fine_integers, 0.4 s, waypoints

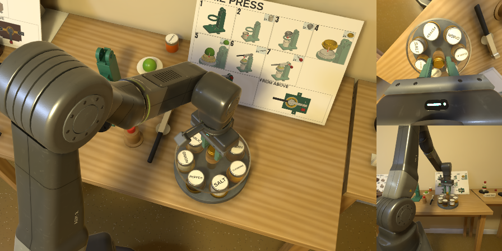R 457 228 114, 0 -1 -100, -43 90 -1, 35. Base. Camera 296 -161 957, 12 48 -87, 97 -26 0
45701,22751,11399,6932,-30634,96,3455,0,0,0

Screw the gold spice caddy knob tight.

45724,22704,11392,5946,-30832,113,1731,-5,7,1
